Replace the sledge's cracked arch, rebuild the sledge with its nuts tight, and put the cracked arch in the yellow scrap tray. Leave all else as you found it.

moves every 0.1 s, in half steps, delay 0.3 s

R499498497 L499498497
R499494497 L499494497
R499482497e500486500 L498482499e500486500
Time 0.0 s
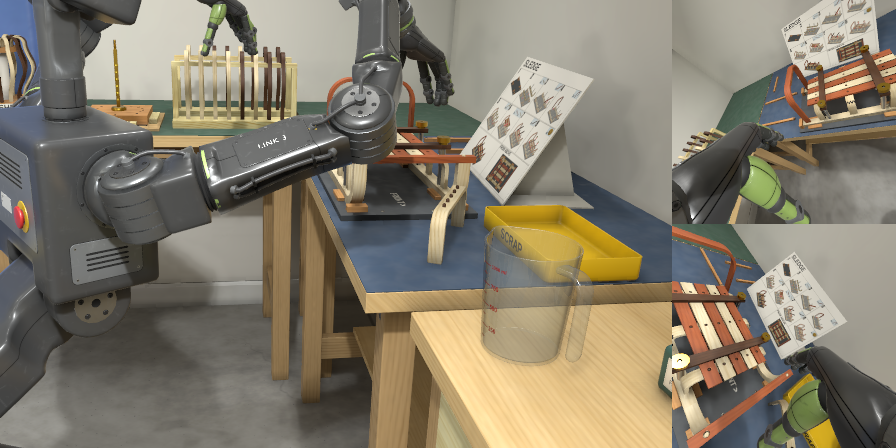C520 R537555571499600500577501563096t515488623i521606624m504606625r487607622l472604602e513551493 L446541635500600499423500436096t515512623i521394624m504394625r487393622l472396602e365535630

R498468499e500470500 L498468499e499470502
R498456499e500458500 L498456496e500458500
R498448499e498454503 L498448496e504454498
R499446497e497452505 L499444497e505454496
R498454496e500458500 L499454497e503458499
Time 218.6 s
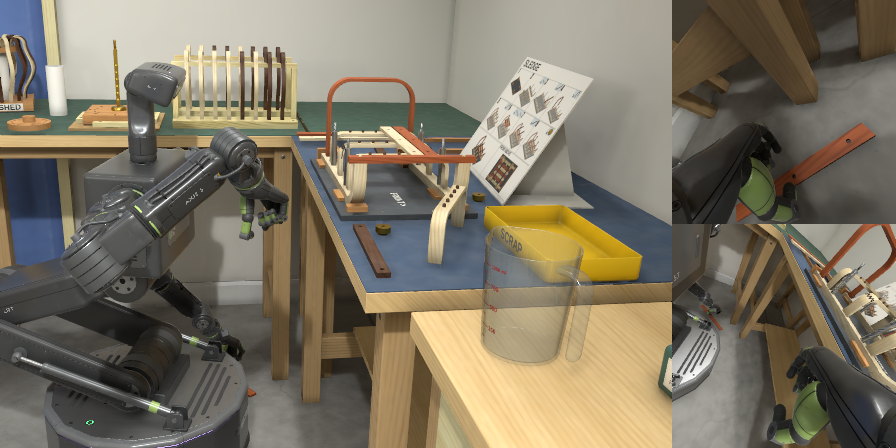C520 R469624575500600500543500590024t517519606i516574607m506543574r490541566l479539559e408616520 L423809763494600494430491429030t515484609i516422611m506456574r490460566l479461559e373698722

L496512502501500498500t501489498i502510496l501500497
L496512502t500503501i500501500m500500502r500500502l500500501
L497512501i499497502r500500502l500500502
L496512502t500506501i499496502r500500502
L496512502l500500501
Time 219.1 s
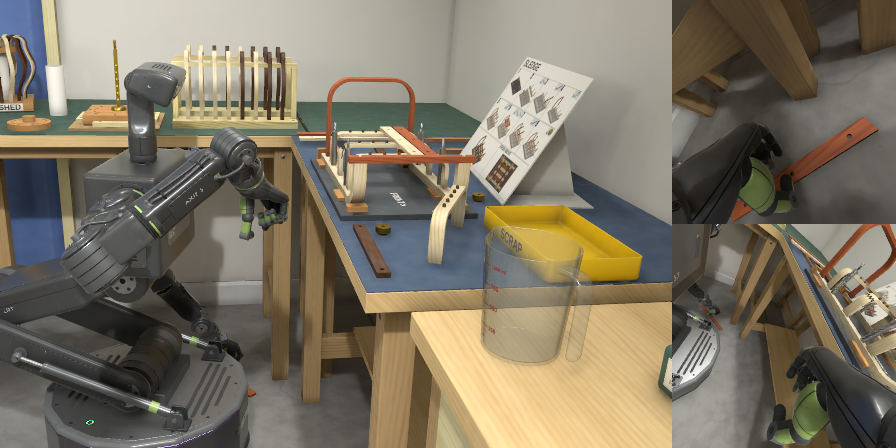C520 R469624575500600500543500590024t517519606i516574607m506543574r490541566l479539559e408616520 L422812764494600494430492429014t517473605i517431606m506456572r490460564l479461557e377700722

hold
L500502500
hold
hold
hold
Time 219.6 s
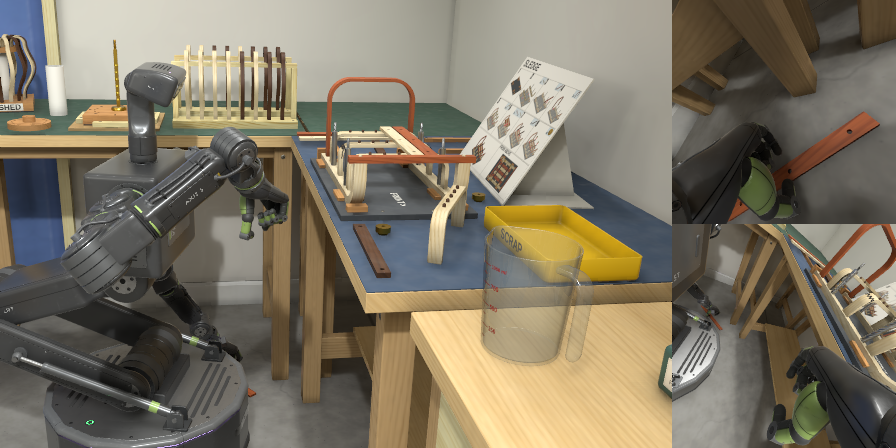C520 R469624575500600500543500590024t517519606i516574607m506543574r490541566l479539559e408616520 L422815764494600494430492429022t517479606i517427608m506456574r490460566l478461559e379701723

hold
L497500501
hold
L497500501
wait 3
L498516503503498499500
L498532506504498498500
L501534503
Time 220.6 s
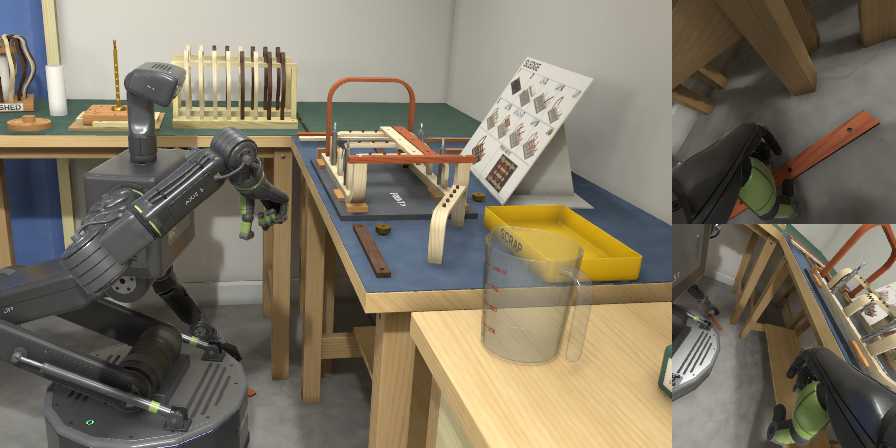C520 R469624575500600500543500590024t517519606i516574607m506543574r490541566l479539559e408616520 L421815764494600494430492429022t517479606i517427608m506456574r490460566l478461559e379701723

L500524500
L499514497
hold
hold
hold
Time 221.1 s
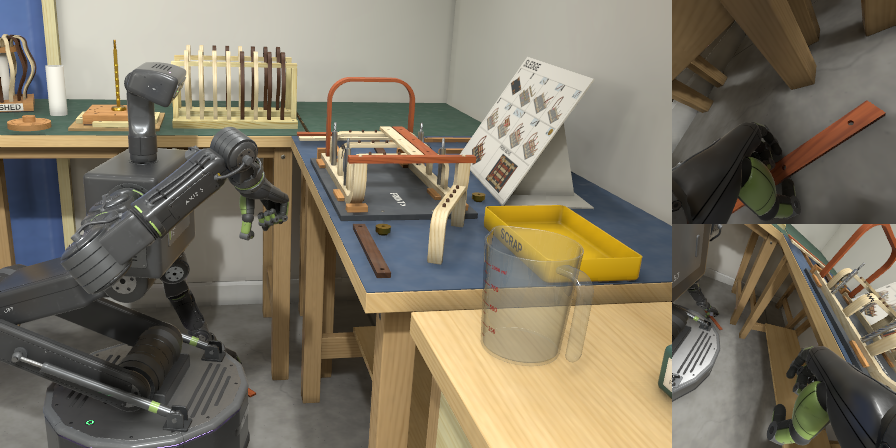C520 R469624575500600500543500590024t517519606i516574607m506543574r490541566l479539559e408616520 L421821765496600496431494428022t517479606i517427608m506456574r490460566l478461559e391703725

Lt501488500i501511501
hold
Li501511501
Lt499504499i500501499
L496504495t500498497i501505496m500500497r500499498l501500498
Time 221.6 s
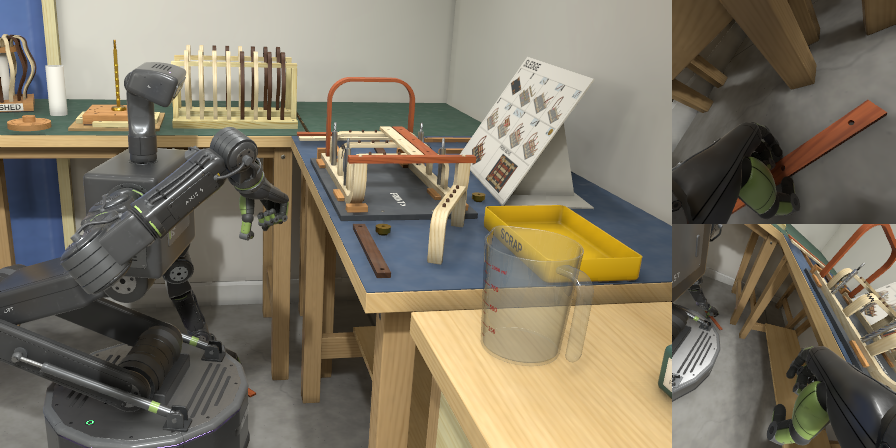C520 R469624575500600500543500590024t517519606i516574607m506543574r490541566l479539559e408616520 L421821765496600496431495428011t517472607i517434608m506456574r490460566l478461559e393703725

Lt501493496i502509495r500500497
Lt501491496m500500497r500500497l501500497
Lt501488496i502512496m500500497r500500497
L501494498m500500497r500500497l501500498
L501486498m500500497r500500497l500500498
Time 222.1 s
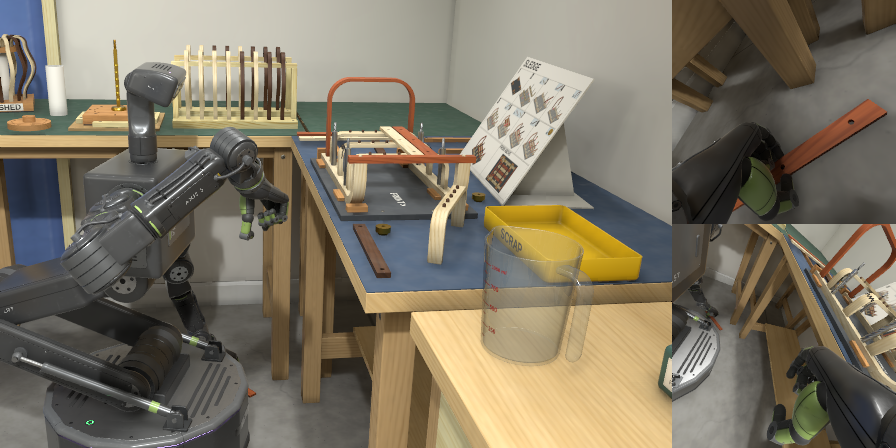C520 R469624575500600500543500590024t517519606i516574607m506543574r490541566l479539559e408616520 L421822765496600496431494428012t517472606i518435607m506456571r490460563l479461557e393703725

L500476500i502512494m500500497r500500497l500500498
L500468500
L498466499m500500497r500499498l500499498
L500466500
L500466500
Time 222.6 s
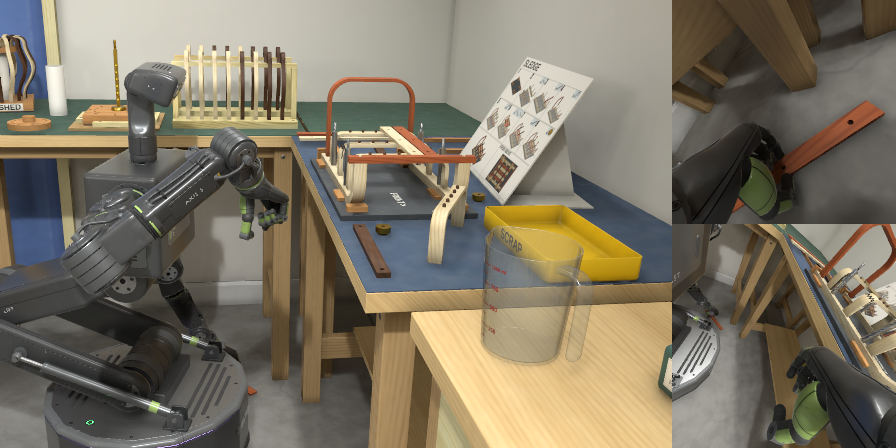C520 R469624575500600500543500590024t517519606i516574607m506543574r490541566l479539559e408616520 L421817765495600496431494428011t518472607i518436608m506456566r491460559l479461554e383702722

L500468500m500499498r499499498l500499499
L500468500
L500470500
L500482500r500498499l500499499
hold
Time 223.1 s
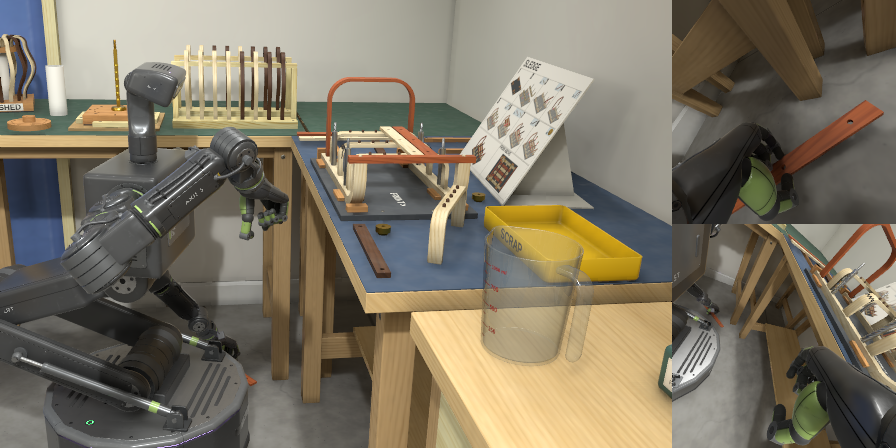C520 R469624575500600500543500590024t517519606i516574607m506543574r490541566l479539559e408616520 L421808765495600496431494428012t518472607i518436608m506455563r490459556l478459552e372698720

hold
B499499500
L502498501 B496495503
B489488509
B480478516
B473469521
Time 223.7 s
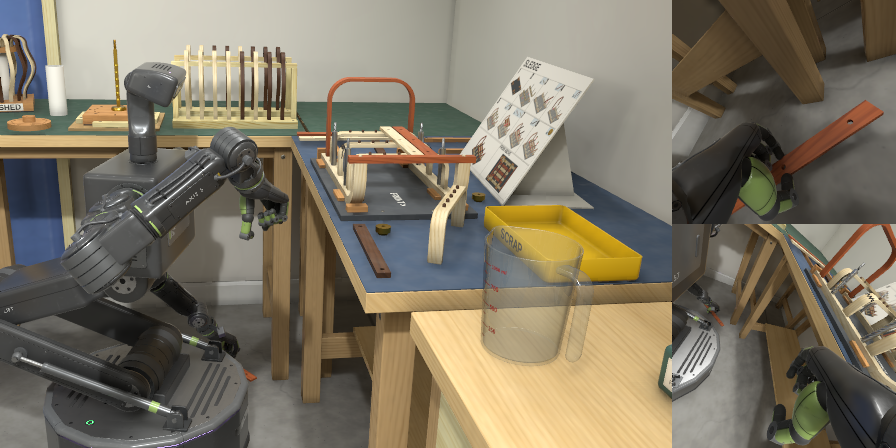C520 R469624575500600500543500590024t517519606i516574607m506543574r490541566l479539559e408616520 L421806764495600496431494428012t518472607i518436608m506455563r490457556l478458551e369697720

B467463525
B462457529
B459453532
B459452533
B459452533
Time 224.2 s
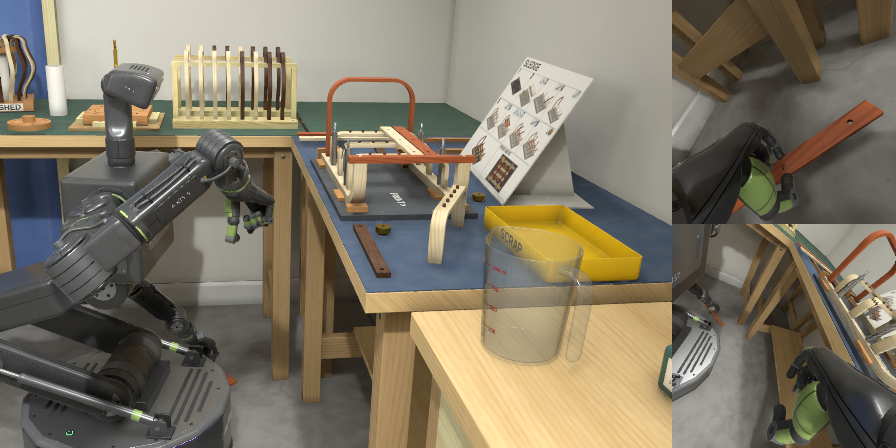C520 R461624568500600500538500593024t517519606i516574607m506543574r490541566l479539559e403616510 L401806755496600496435494424012t518472607i518436608m506455563r490457556l478458551e353697707

B461454532
B464458529
B468463525
B473470521
B481479515
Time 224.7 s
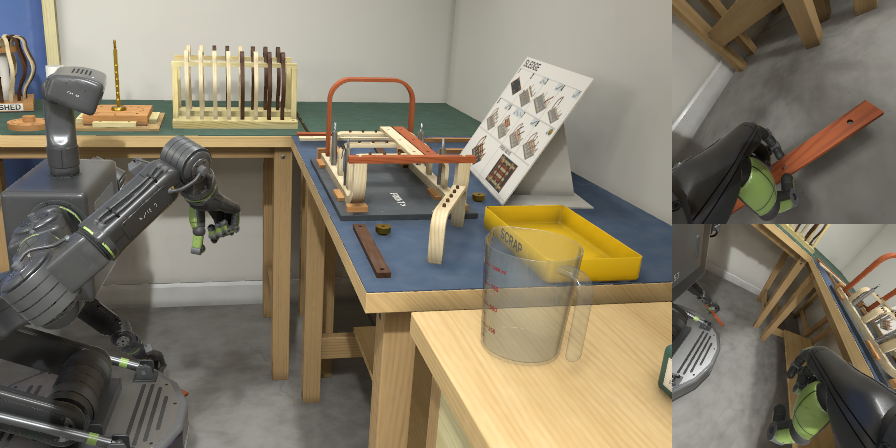C520 R446624553500600500526500597024t517519606i516574607m506543574r490541566l479539559e397616488 L364805731496600495445494416012t518472607i518436608m506455563r490457556l478458551e322697678

L500502500 B489487509
hold
hold
hold
hold
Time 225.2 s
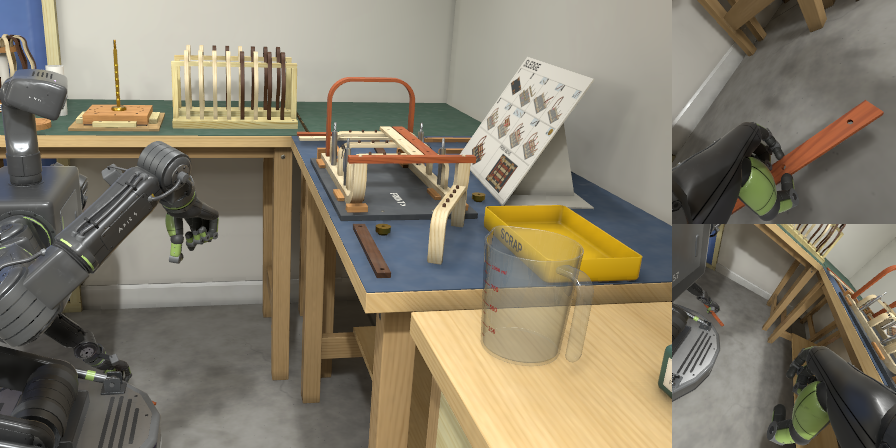C520 R439624544500600500519500598024t517519606i516574607m506543574r490541566l479539559e395616476 L345805716497600495451494413012t518472607i518436608m506455563r490457556l478458551e307697659

hold
hold
hold
R502498501 L500498500
R502494501 L500494500
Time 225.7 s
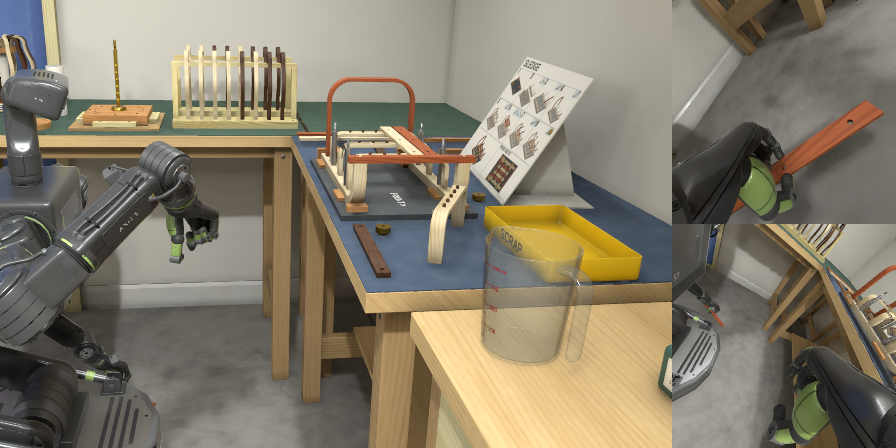C520 R439624544500600500519500598024t517519606i516574607m506543574r490541566l479539559e394616476 L345806716497600495451494413012t518472607i518436608m506455563r490457556l478458551e307697659

R502488501e498488499 L500488500e500488500
R502480501e498478499 L500480500e503478502
R502472501e498470499 L502472501e503470502
R502466501e498466499 L500466500e502466501
R502458501e500460500 L500458500e498460499
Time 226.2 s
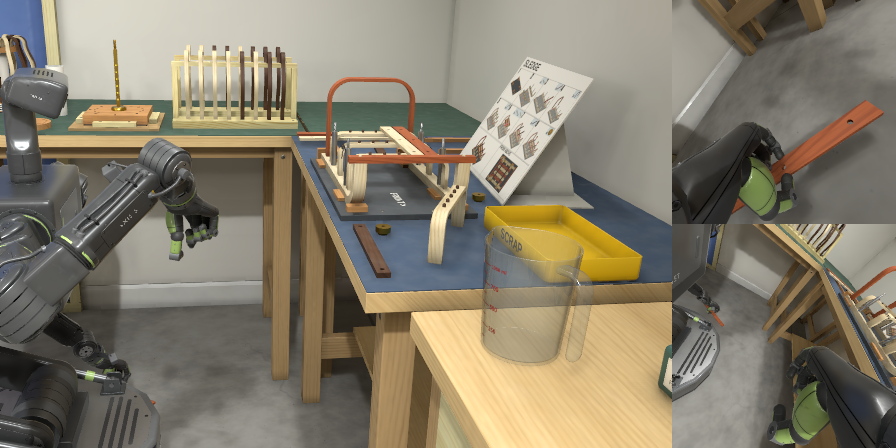C520 R439621544500600500519500598024t517519606i516574607m506543574r490541566l479539559e395614476 L345803716497600495451494413012t518472607i518436608m506455563r490457556l478458551e306695659

R502452501e502458501 L500452500e494456498
R501448503e503454502 L500450500e492454497
R502452501e502456501 L500452500e496456499
R502456501e500458500 L500456500e498456499
R502458501e498458499 L502458501e500458500
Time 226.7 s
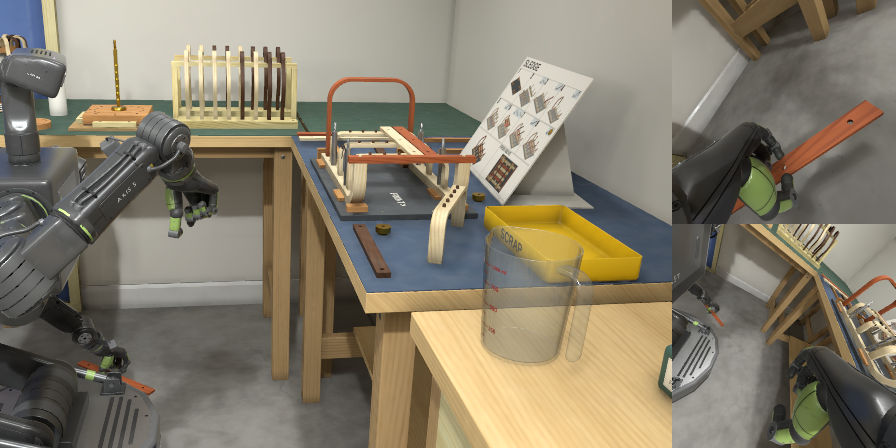C520 R439609544500600500519500598024t517519606i516574607m506543574r490541566l479539559e395603476 L345791716496600495451494413012t518472607i518436608m506455563r490457556l478458551e305683659

R502458501e498458499 L502458501e500458500
R502458501e500460500 L500458500e500458500
R502456501e500458500 L500456500e500458500
R502460501e498458499 L500458500e502458501
R502458501e498458499 L500458500e502458501
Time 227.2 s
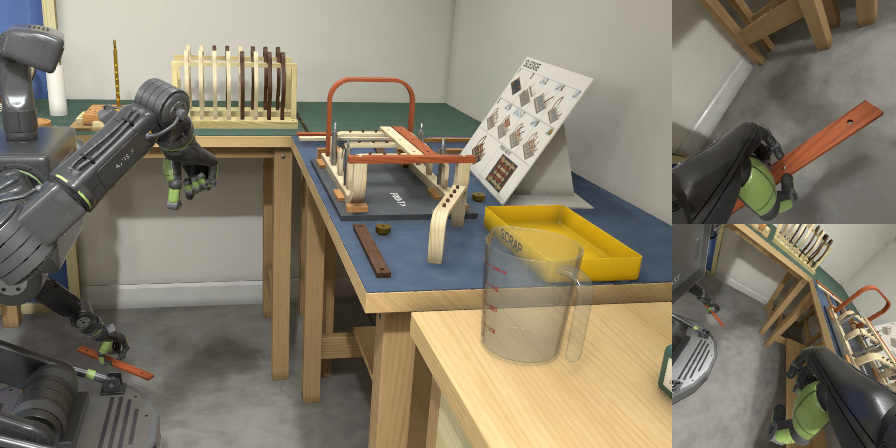C520 R439599544500600500519500598024t517519606i516574607m506543574r490541566l479539559e395593476 L345780716496600495451494413012t518472607i518436608m506455563r490457556l478458551e305674659

R502456501e498456499 L502456501e499458502
R502458501e498458499 L502458501e499460502
R501460503e498460499 L500460500e500460500
R502456501e500460500 L500458500e498458499
R502458501e500460500 L500458500e500458500
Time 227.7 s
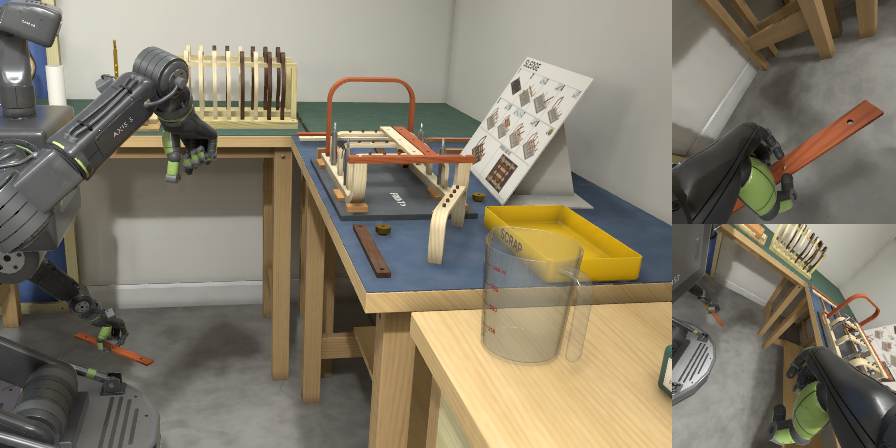C520 R439586544500600500519500598024t517519606i516574607m506543574r490541566l479539559e395579476 L345767716497600495451494413012t518472607i518436608m506455563r490457556l478458551e305660659

R502462501e498460499 L500462500e502460501
R502458501e500458500 L502460501e500460500
R502458501e500460500 L502460501e500460500
R502462504e498460499 L500462500e502460501
R503460502e498460499 L500460500e500460500
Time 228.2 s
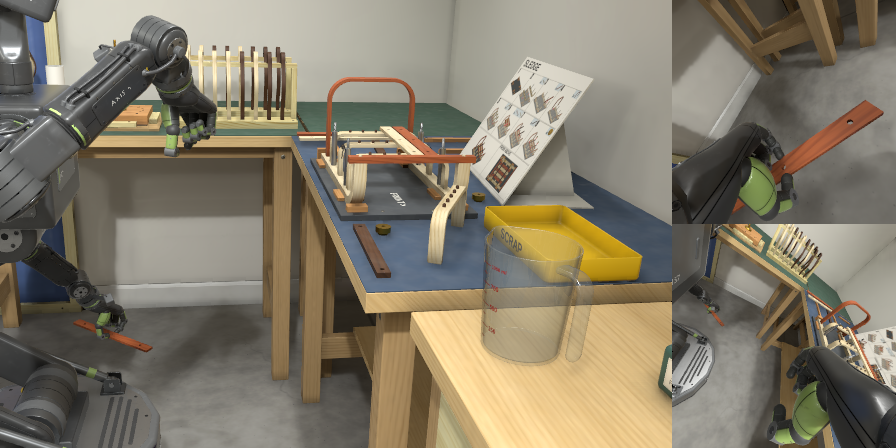C520 R439575544500600500519500598024t517519606i516574607m506543574r490541566l479539559e395568476 L345756716497600495451494413012t518472607i518436608m506455563r490457556l478458551e305649659

R502458501e500460500 L500458500e498458499
R502456501e500460500 L500458500e498458499
R502460501e500460500 L500460500e500460500
R502460501e498460499 L502460501e502460501
R501460503e498460499 L502460501e502458501
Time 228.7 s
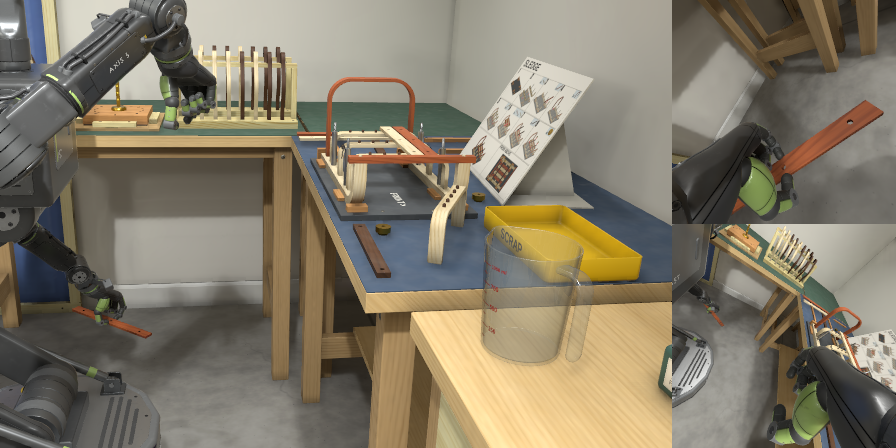C520 R439565544500600500519500598024t517519606i516574607m506543574r490541566l479539559e395559476 L345746715497600495451494413012t518472607i518436608m506455563r490457556l478458551e305640659

R502458501e500458500 L502458501e499458502
R502458501e500458500 L500456500e497458501
R502458501e500458500 L500458500e498458499
R503460502e500460500 L500462500e503460499
R503462502e498460499 L502464501e506462502
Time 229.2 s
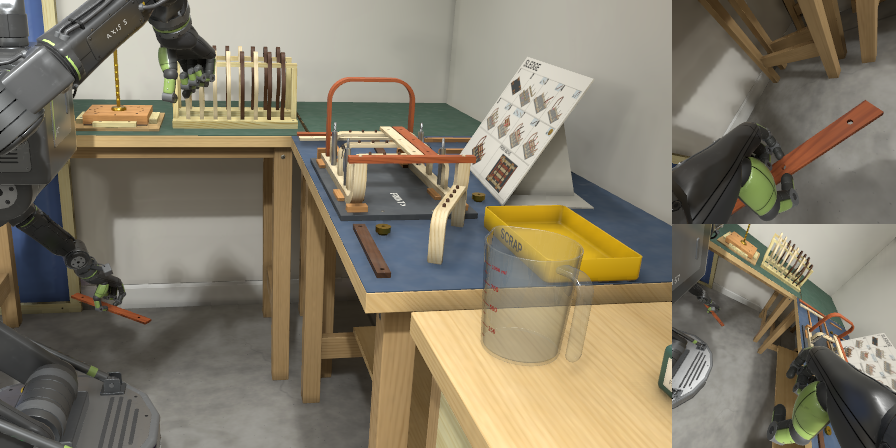C520 R439552544500600500519500598024t517519606i516574607m506543574r490541566l479539559e395546476 L345734716497600495451494413012t518472607i518436608m506455563r490457556l478458551e305626659

R503470502e495462497 L502468501e509464504
R502478501e495472497 L502476501e508472503
R501484503e498482499 L499484502e503482502
R501490503 L500492500
L502496501
